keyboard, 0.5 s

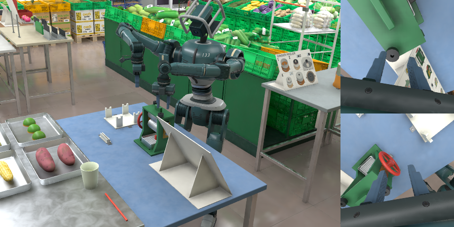R -165 700 2014, 0 100 0, -9 0 100, 40. L -14 744 1802, -1 100 0, 98 1 -21, 40. Base. Camera 1861, 1 40 92, 100 -3 0

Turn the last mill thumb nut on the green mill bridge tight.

L> d70 r39 w56
